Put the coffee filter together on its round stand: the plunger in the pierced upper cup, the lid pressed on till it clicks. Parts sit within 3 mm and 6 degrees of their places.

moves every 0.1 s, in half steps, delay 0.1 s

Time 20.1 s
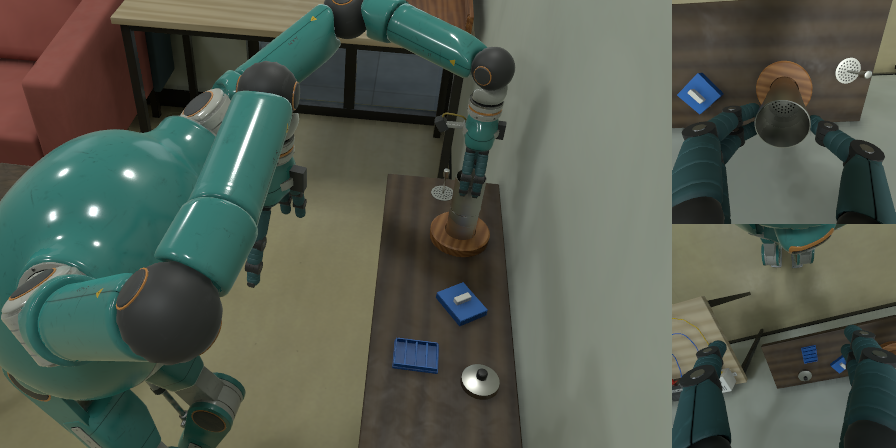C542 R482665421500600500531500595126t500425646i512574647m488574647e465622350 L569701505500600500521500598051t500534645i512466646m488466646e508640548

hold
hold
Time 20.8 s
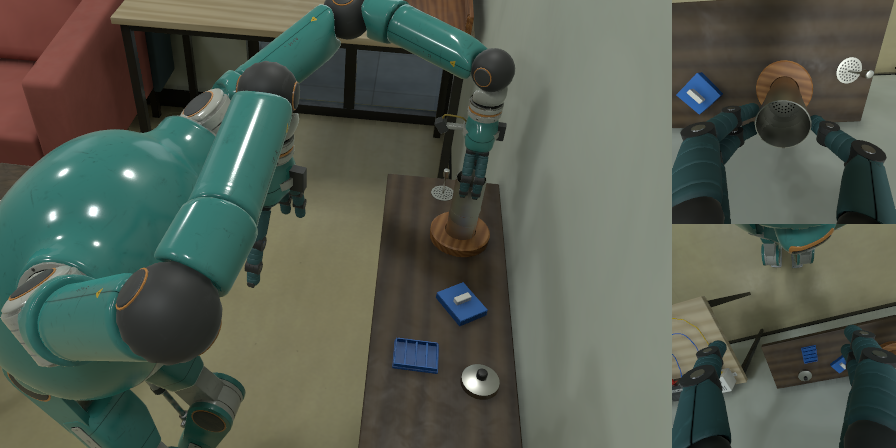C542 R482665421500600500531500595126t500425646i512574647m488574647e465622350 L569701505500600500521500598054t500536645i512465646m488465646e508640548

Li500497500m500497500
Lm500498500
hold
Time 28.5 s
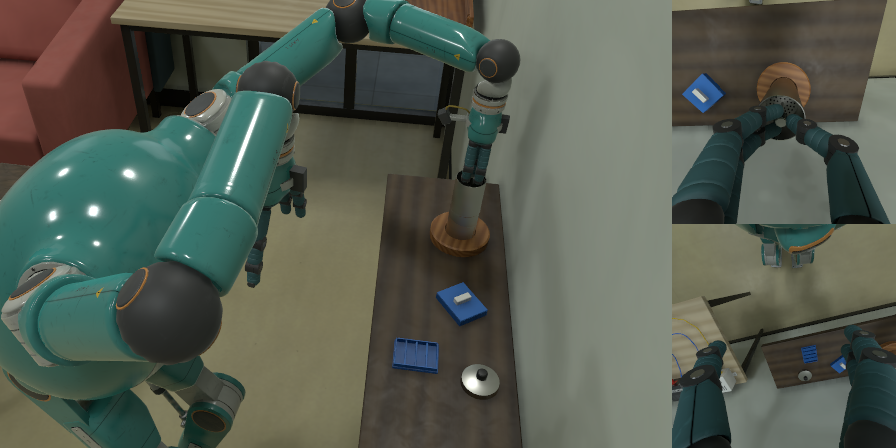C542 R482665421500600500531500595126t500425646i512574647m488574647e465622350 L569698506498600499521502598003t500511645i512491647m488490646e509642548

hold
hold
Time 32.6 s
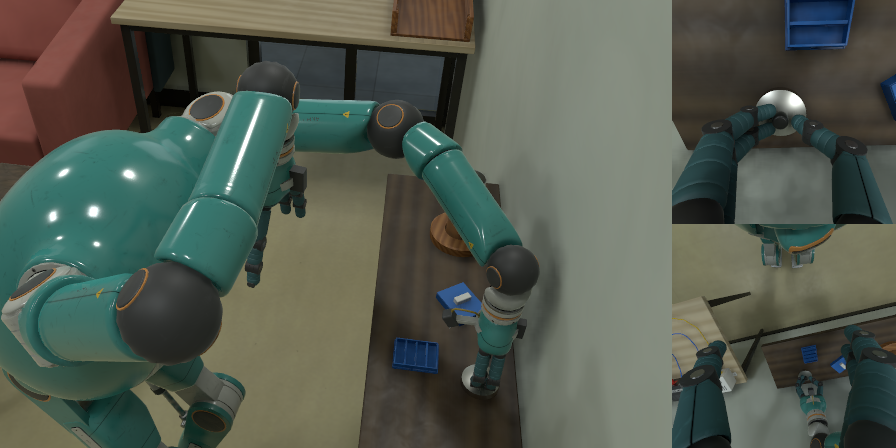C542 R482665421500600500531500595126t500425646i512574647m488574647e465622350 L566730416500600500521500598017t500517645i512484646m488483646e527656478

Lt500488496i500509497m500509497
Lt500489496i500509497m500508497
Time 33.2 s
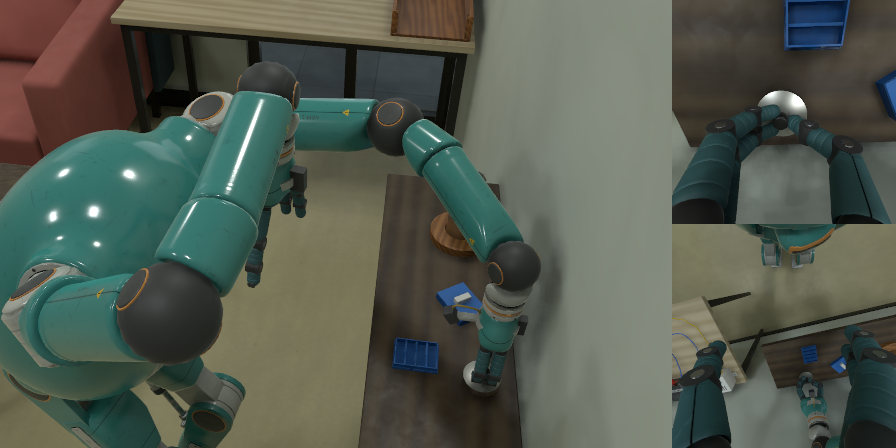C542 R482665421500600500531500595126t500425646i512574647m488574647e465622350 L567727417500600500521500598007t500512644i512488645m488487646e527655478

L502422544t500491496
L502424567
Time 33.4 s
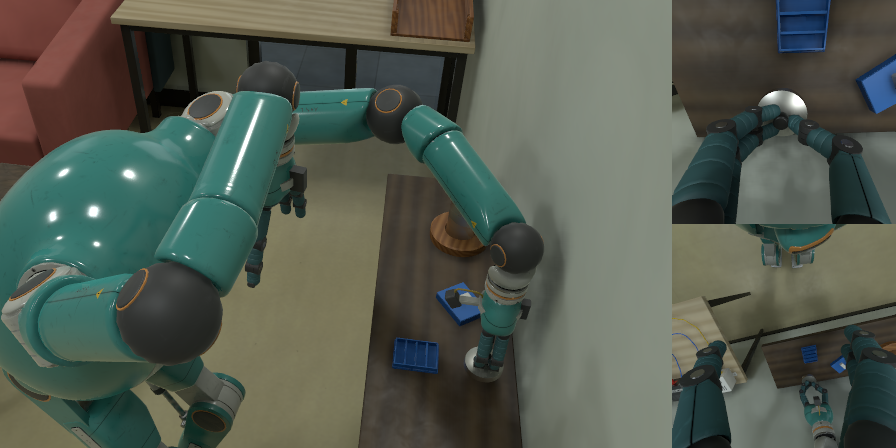C542 R482665421500600500531500595126t500425646i512574647m488574647e465622350 L567719420500600500521500598007t500512644i512488646m488488646e527651481

L503438587
L504448596
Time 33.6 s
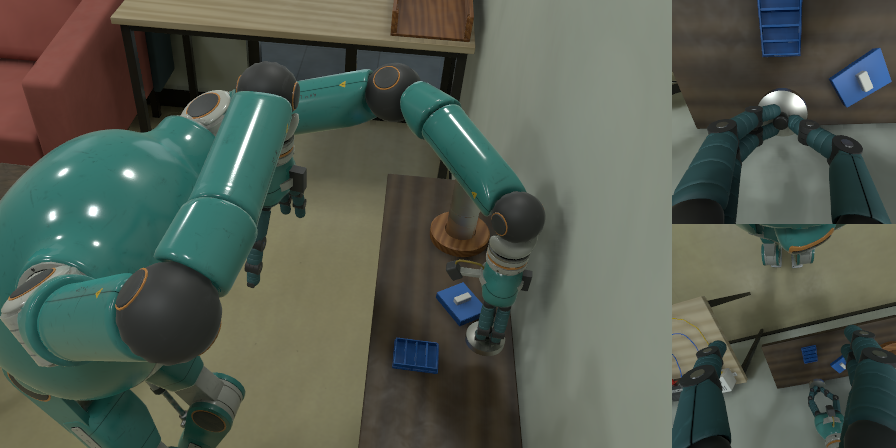C542 R482665421500600500531500595126t500425646i512574647m488574647e465622350 L567712428500600500521500598007t500512644i512488646m488488646e526645488

L504456599
L504460602
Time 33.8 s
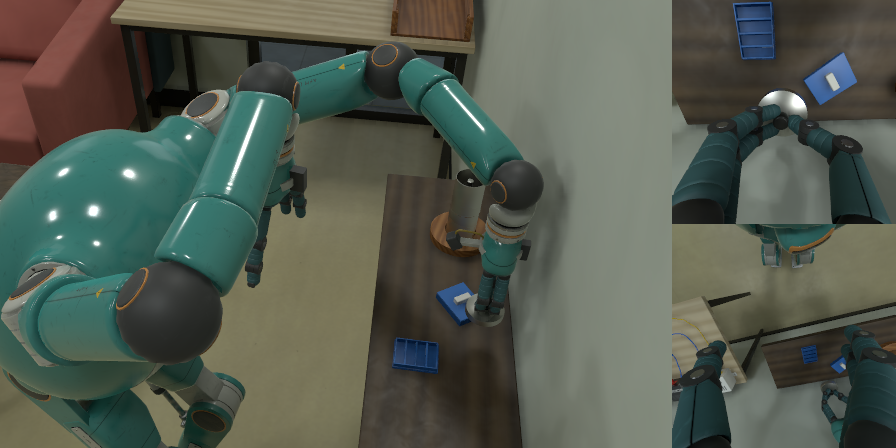C542 R482665421500600500531500595126t500425646i512574647m488574647e465622350 L567707438500600500521500598007t500512644i512488646m488488646e526641498

L504460602
L504460602
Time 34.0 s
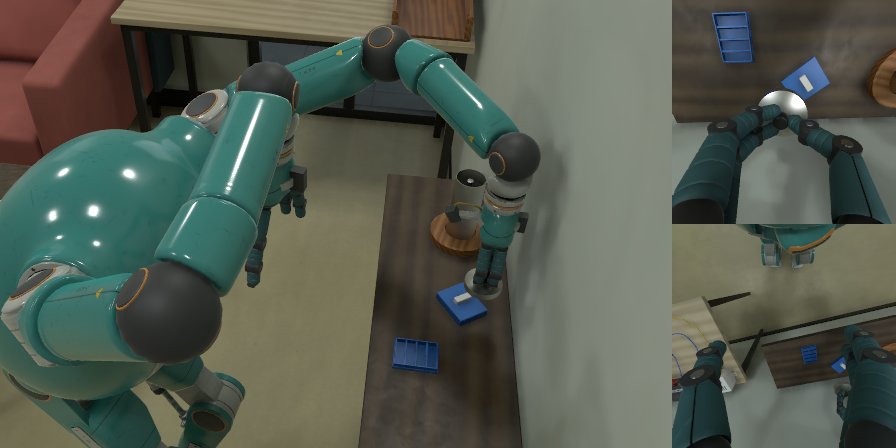C542 R482665421500600500531500595126t500425646i512574647m488574647e465622350 L567702449500600500521500598007t500512644i512488646m488488646e524638507

L504458602
L504460602e470486575
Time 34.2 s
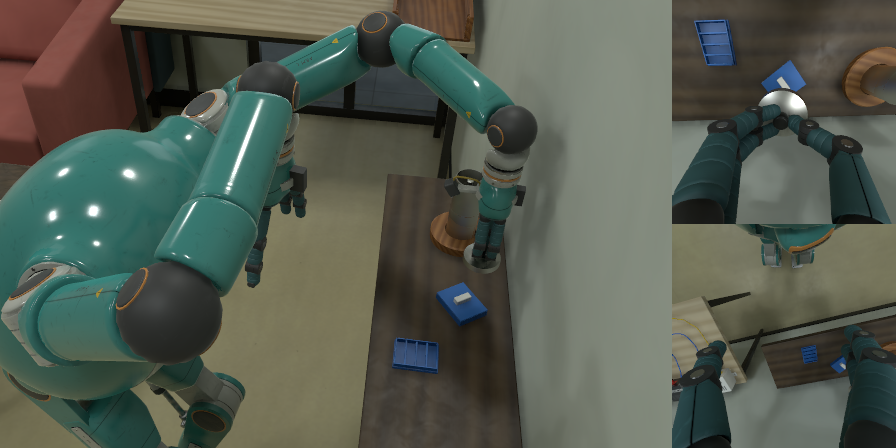C542 R482665421500600500531500595126t500425646i512574647m488574647e465622350 L568698460500600500521500598007t500512644i512488646m488488646e522637517

L504460602
L505460600
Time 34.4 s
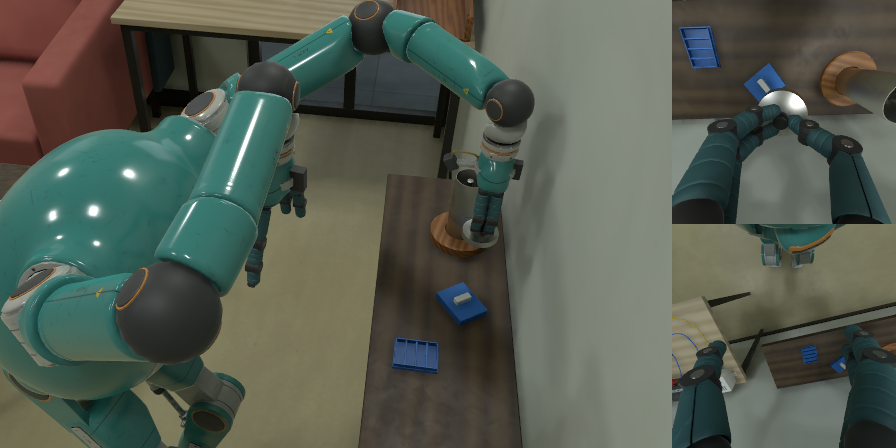C542 R482665421500600500531500595126t500425646i512574647m488574647e465622350 L568694471500600499521501598007t500512644i512488646m488488646e519635525

L505462600502500499500
L504462599
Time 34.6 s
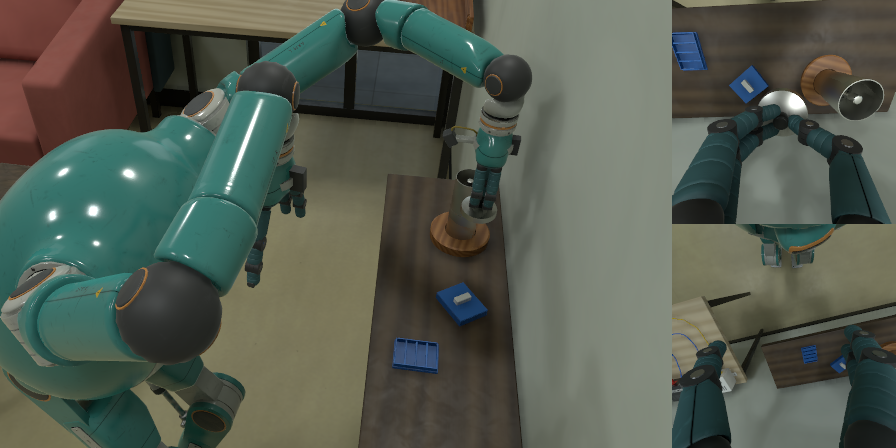C542 R482665421500600500531500595126t500425646i512574647m488574647e464622350 L568689482500600499521501598007t500512644i512488646m488488646e516635532

L503468594
L503480582
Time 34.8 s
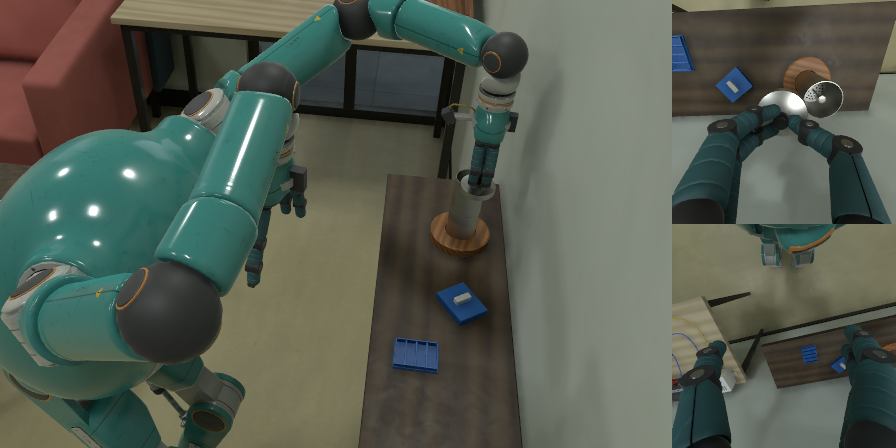C542 R482665421500600500531500595126t500425646i512574647m488574647e465622350 L569686493500600500521500598007t500512644i512488646m488488646e512635539

L504494566
L502508542
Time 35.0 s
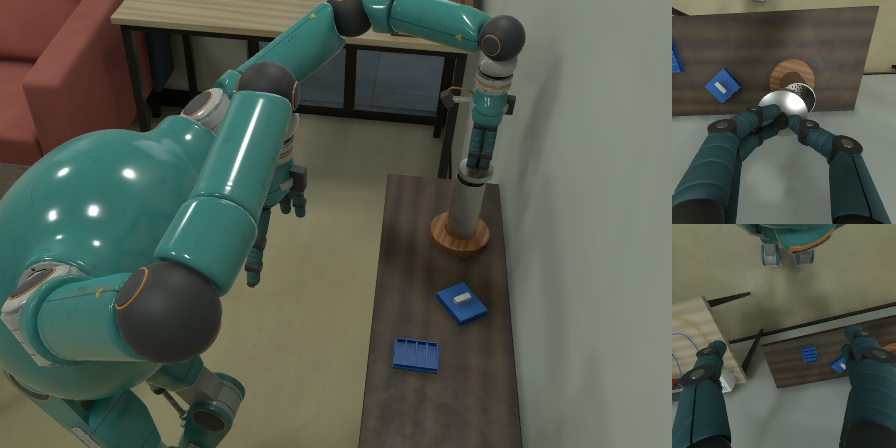C542 R482665421500600500531500595126t500425646i512574647m488574647e465622350 L569684501500600499521500598007t500512644i512488646m488488646e509637544

L500518520
L499514506
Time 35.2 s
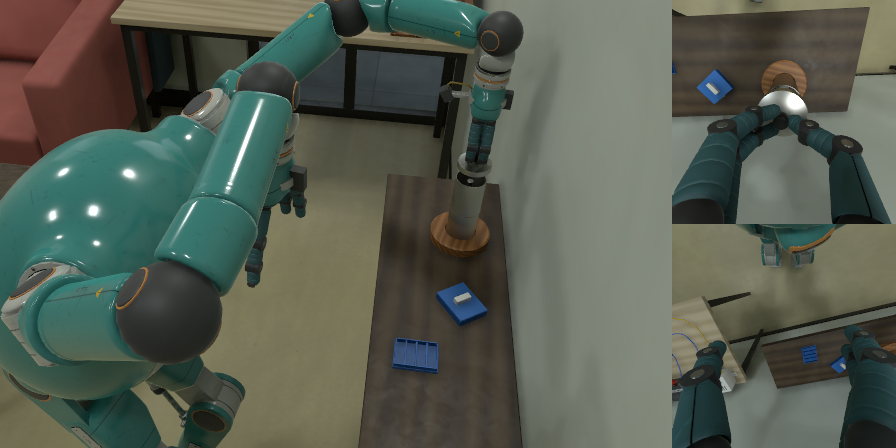C542 R482665421500600500531500595126t500425646i512574647m488574647e465622350 L569685505500600500521500598007t500512644i512488646m488488646e508638547

hold
L500500500
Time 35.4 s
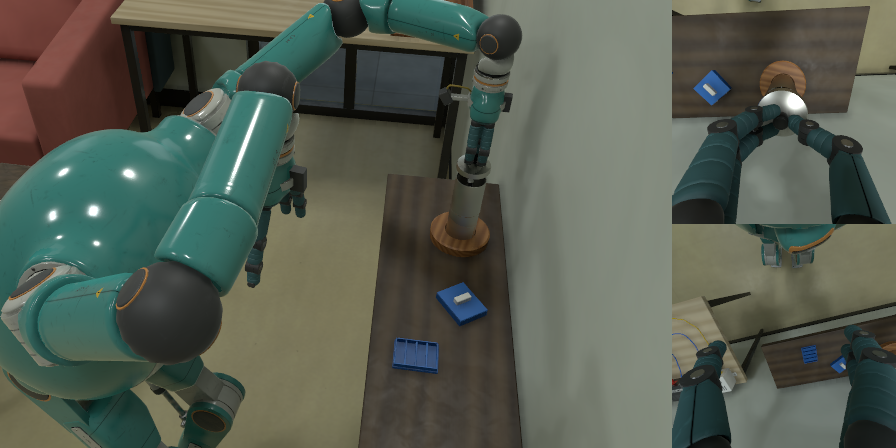C542 R482665421500600500531500595126t500425646i512574647m488574647e465622350 L569686506500600500521500598007t500512644i512488646m488488646e508638547

hold
L500502500t500491497i500508497m500508497
L500510497
L499518496e499496498
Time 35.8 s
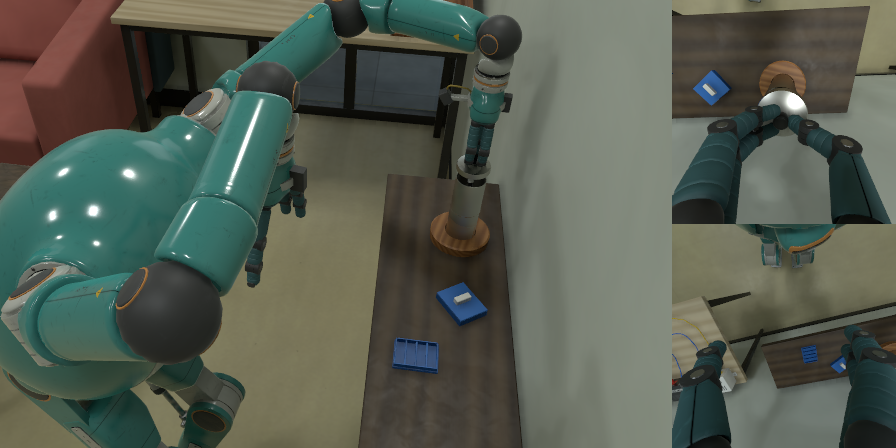C542 R482665421500600500531500595126t500425646i512574647m488574647e465621350 L569687506500600500521500598007t500512644i512488646m488488646e508638547

L500520497
L500518500
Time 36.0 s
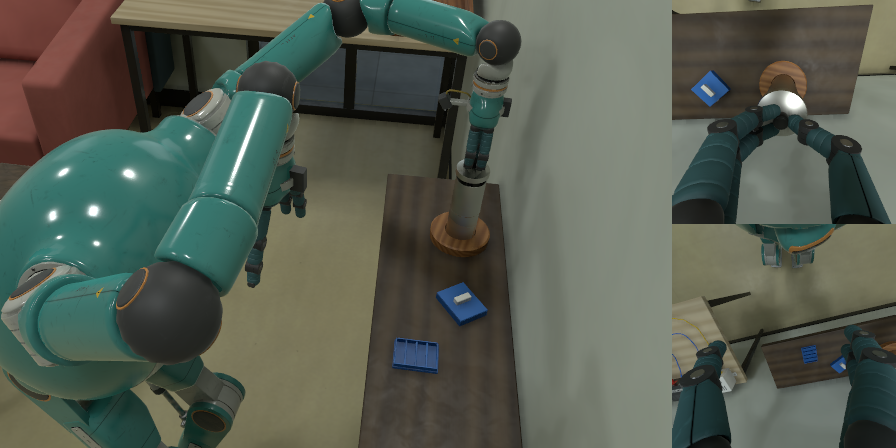C542 R482665421500600500531500595126t500425646i512574647m488574647e465622350 L569689505500600500521500598007t500512644i512488646m488488646e508638547

L500518500
L500514500
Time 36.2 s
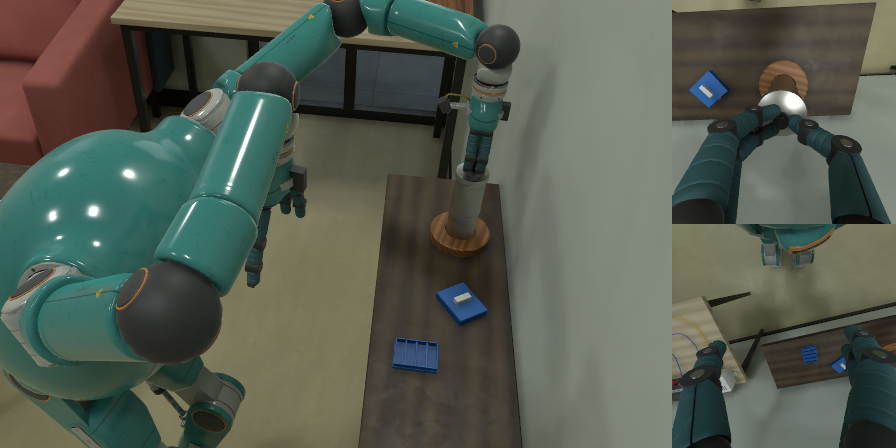C542 R482665421500600500531500595126t500425646i512574647m488574647e465622350 L569691505500600500521500598007t500512644i512488646m488488646e508638548

L500510500
L500510500
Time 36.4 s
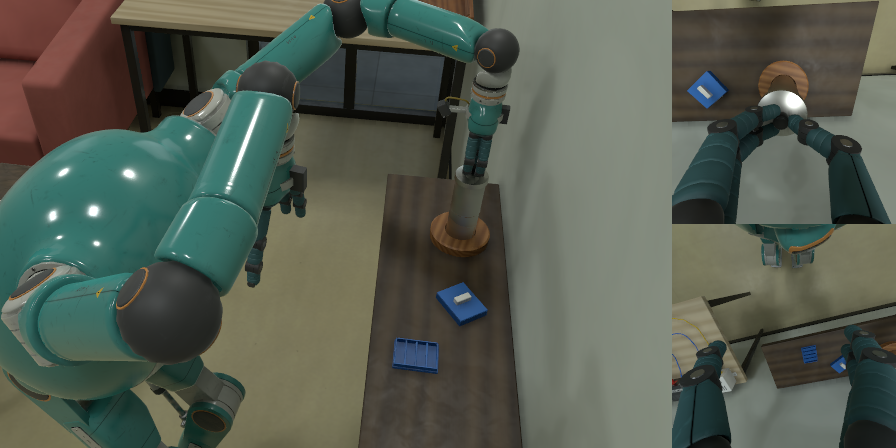C542 R482665421500600500531500595126t500425646i512574647m488574647e465622350 L569692505500600500521500598007t500512644i512488646m488488646e508639548

hold
hold
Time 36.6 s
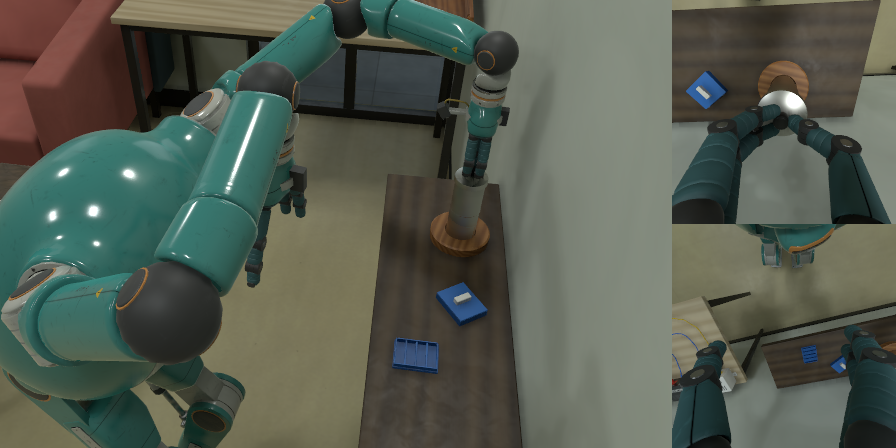C542 R482665421500600500531500595126t500425646i512574647m488574647e465622350 L569693505500600500521500598007t500512644i512488646m488488646e508639548

hold
L500506500
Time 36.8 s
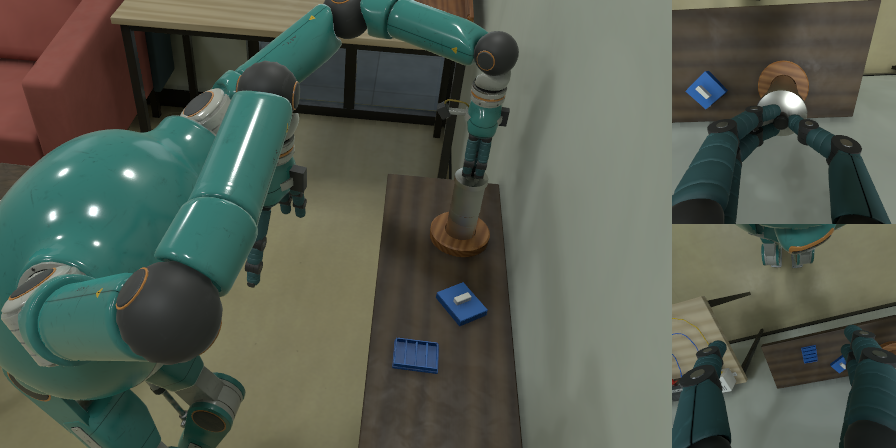C542 R482665421500600500531500595126t500425646i512574647m488574647e465622350 L569693505500600500521500598007t500512644i512488646m488488646e508639548

L500514500
L500518500
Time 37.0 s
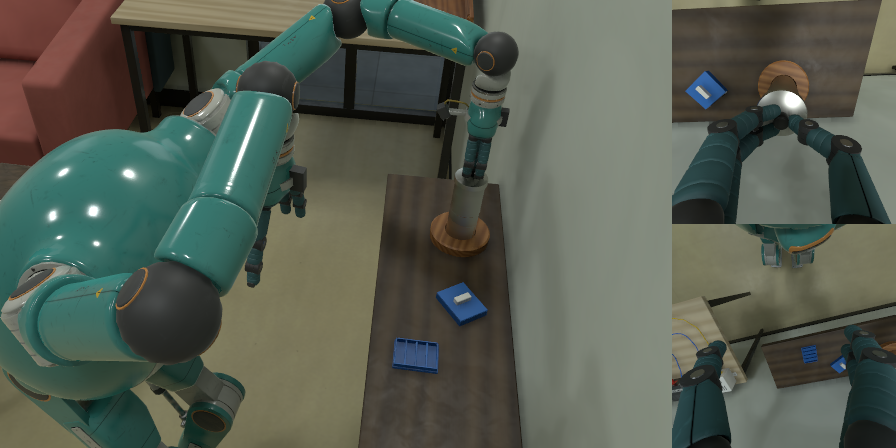C542 R482665421500600500531500595126t500425646i512574647m488574647e465622350 L569694505500600500521500598007t500512644i512488646m488488646e508639548

L500524500
L501528502
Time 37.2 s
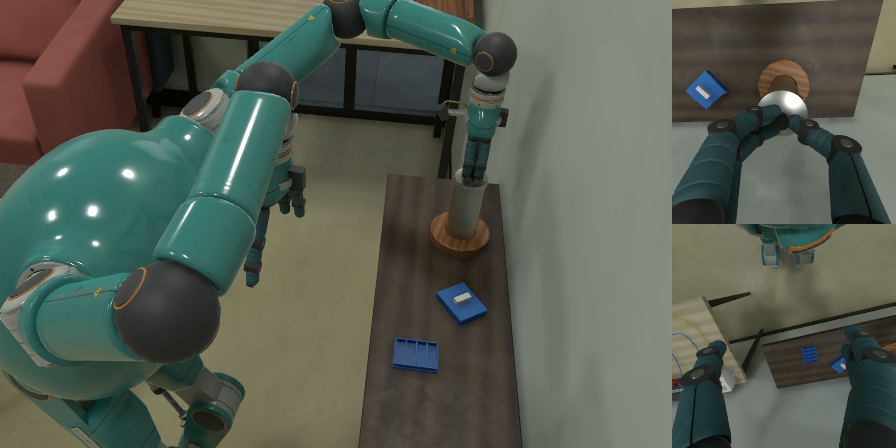C542 R482665421500600500531500595126t500425646i512574647m488574647e465622350 L569694505501600500521500598006t500512644i512489645m488489645e508640548

L501532502
hold
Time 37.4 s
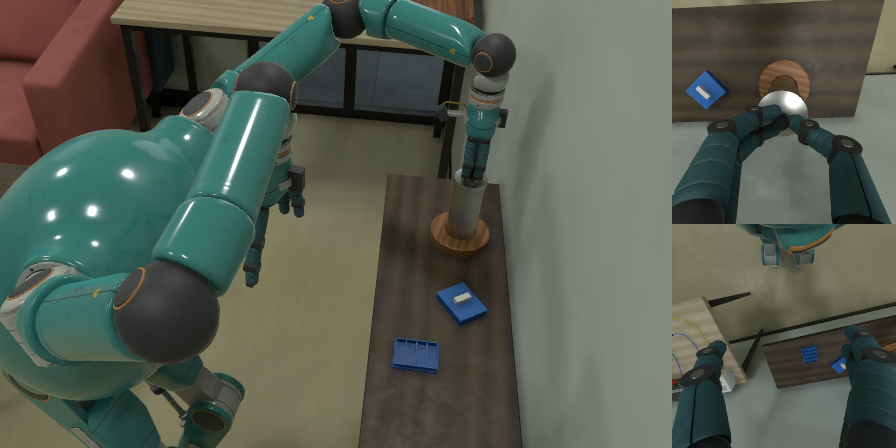C542 R482665421500600500531500595126t500425646i512574647m488574647e465622350 L569694505501600499521500598006t500512644i512489645m488489645e508640548

L502532503
hold
hold
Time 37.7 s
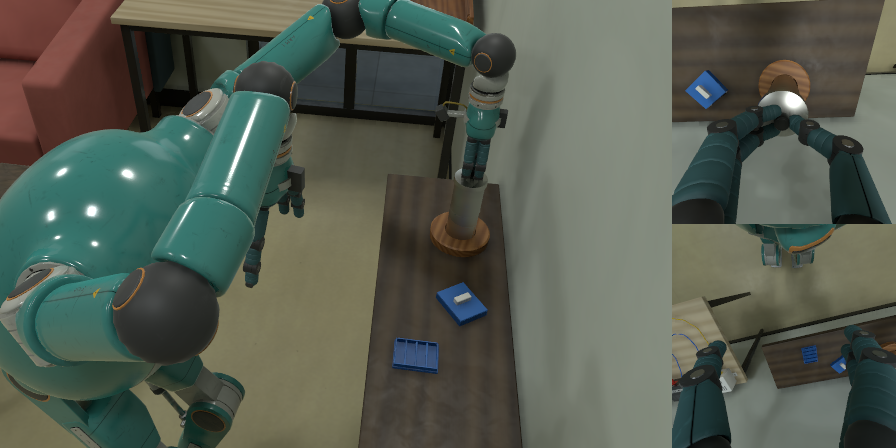C542 R482665421500600500531500595126t500425646i512574647m488574647e465622350 L569694505501600499521500598006t500513644i512489645m488489645e508640548

L502516503t500495498i500504499m500503499
L502502503t500501500i500501500m500501500
L501500502t500501500i500498500m500498500
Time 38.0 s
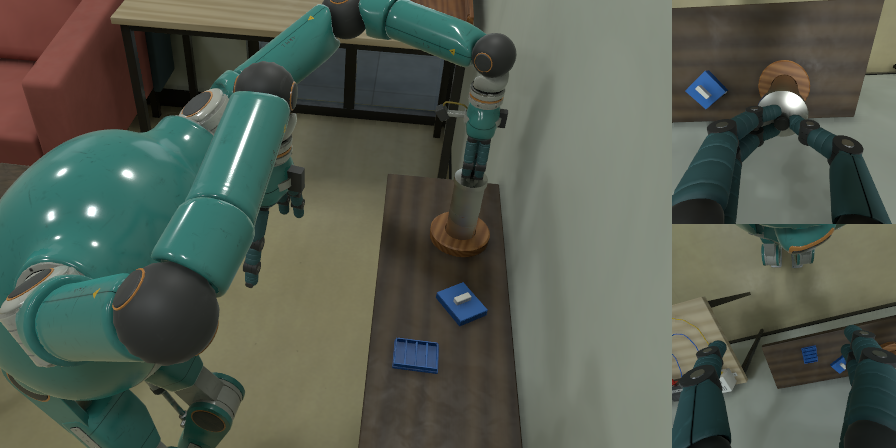C542 R482665421500600500531500595126t500425646i512574647m488574647e465622350 L569694505501600500521500598007t500513644i512489645m488489645e508640548

L500498500i500499500m500499500
L497482500t500501500i500498500m500498500
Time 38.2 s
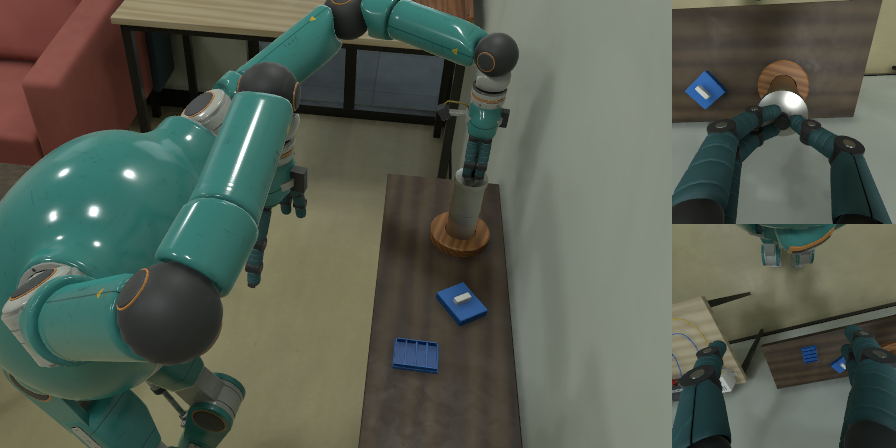C542 R483665421500600500531500595126t500425646i512574647m488574647e465622350 L569694505500600500521500598009t500514644i512488645m488488645e508640548

L496462501t500503500i500497500m500497500
L481442502t500514501i500486501m500486501
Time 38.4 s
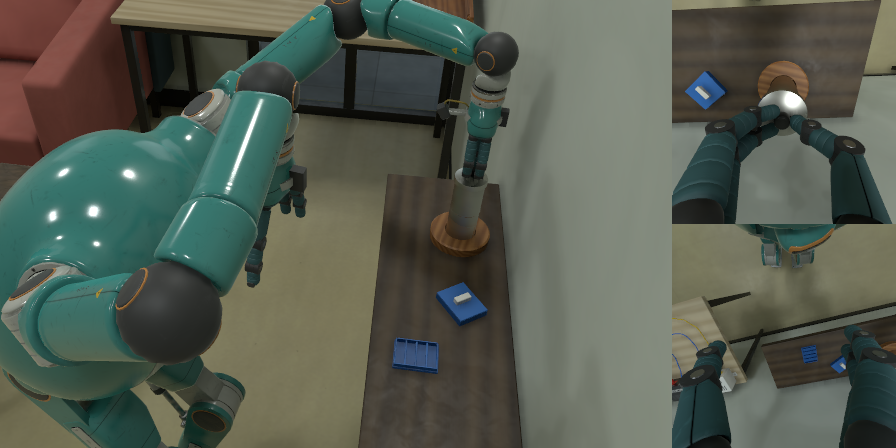C542 R482665421500600500531500595126t500425646i512574647m488574647e464622350 L569693505500600500521500598011t500515644i512487645m488487645e508640548

L462434504t500518501i500481501m500481501
L439444507
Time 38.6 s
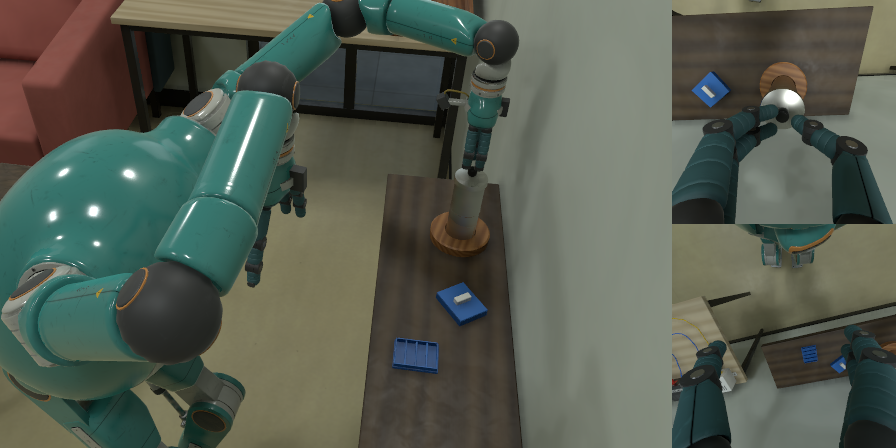C542 R482665421500600500531500595126t500425646i512574647m488574647e464622350 L567687505500600500521500598019t500519645i512483645m488483646e507638548

L426462510
L431478509t500503500
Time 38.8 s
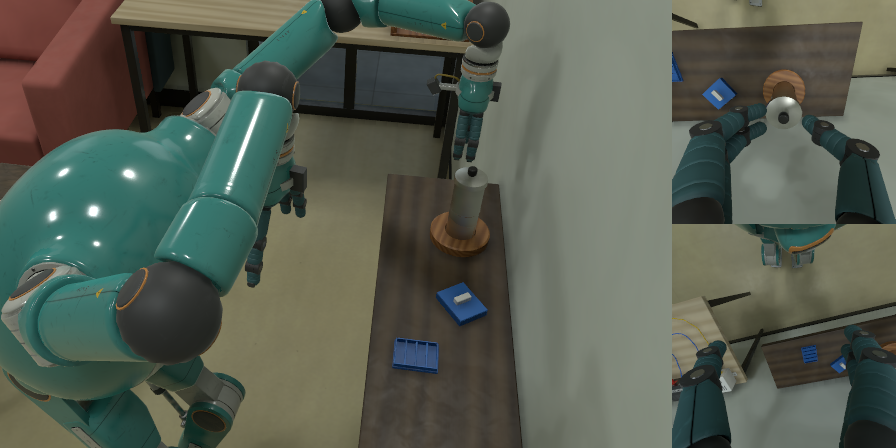C542 R482665421500600500531500595126t500425646i512574647m488574647e464622350 L561680506500600500521500598043t500531645i512471646m488471646e504638551

L442488507
L458494505
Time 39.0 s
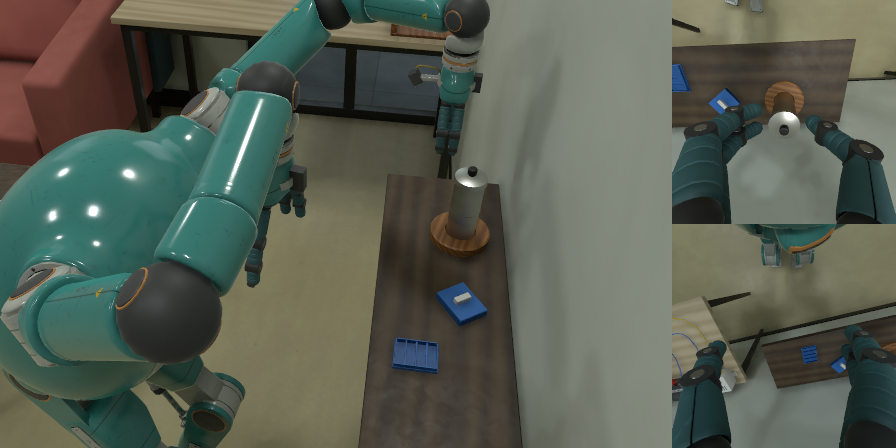C542 R482665421500600500531500595126t500425646i512574647m488574647e465622350 L553678507501600500521500598048t500533645i512468646m488468646e500639556

L472496504
L487498503
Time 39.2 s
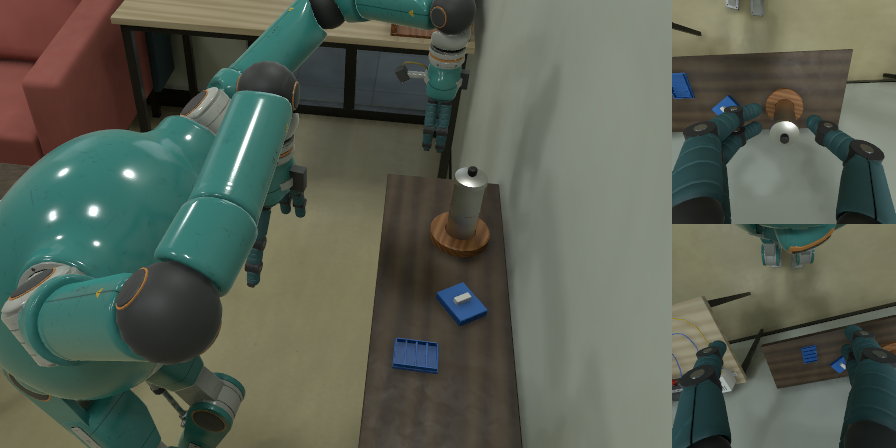C542 R482665421500600500531500595126t500425646i512574647m488574647e465622350 L548677507501600500521500598049t500534645i512468646m488467646e498640558

hold
hold
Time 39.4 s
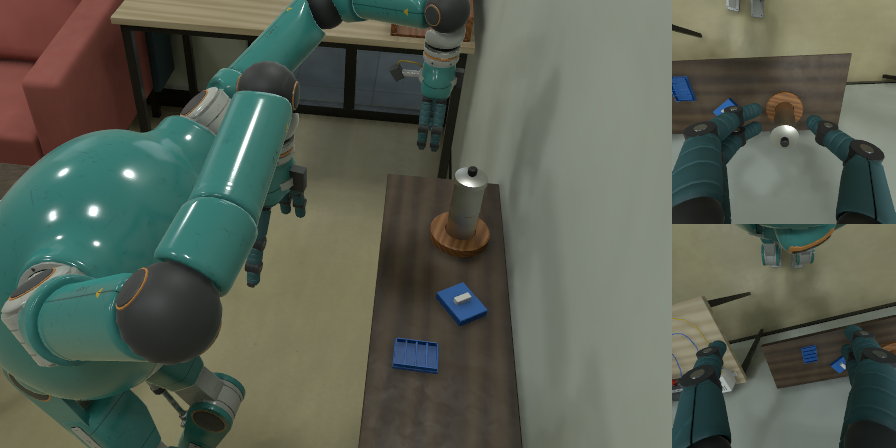C542 R482665421500600500531500595126t500425646i512574647m488574647e465622350 L547677508500600500521500598049t500534645i512468646m488467646e497640559

hold
hold
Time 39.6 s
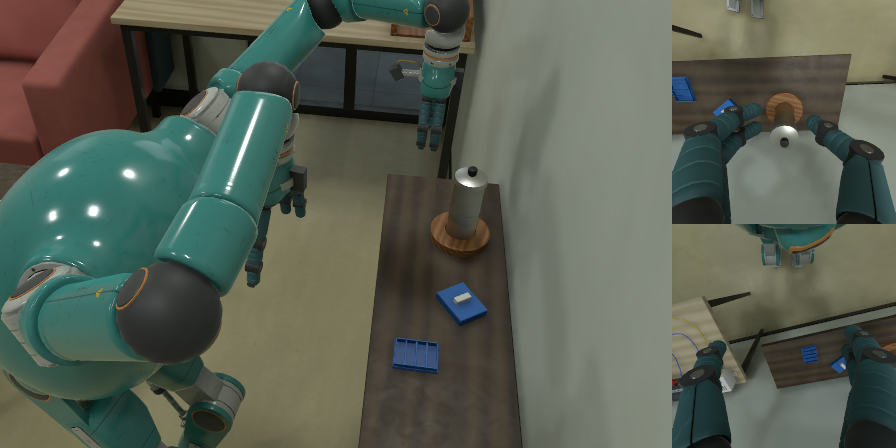C542 R482665421500600500531500595126t500425646i512574647m488574647e465622350 L547677508500600500521500598049t500534645i512468646m488467646e497640559

hold
hold
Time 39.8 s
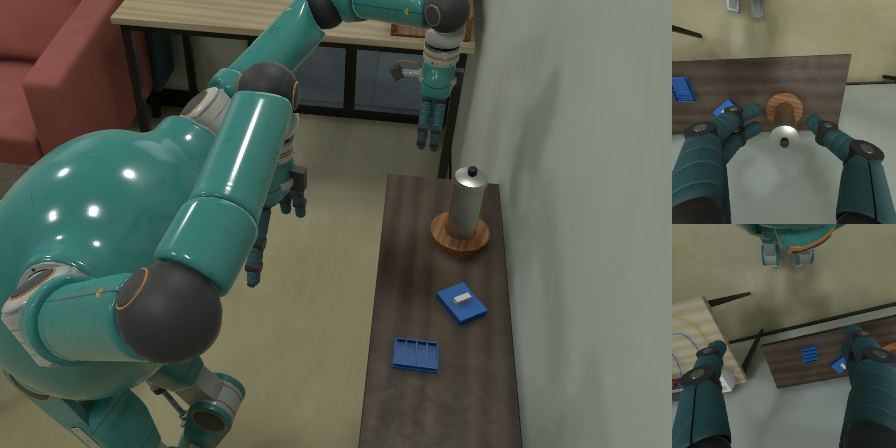C542 R482665421500600500531500595126t500425646i512574647m488574647e465622350 L547677508500600500521500598049t500534645i512468646m488467646e497640559

hold
hold
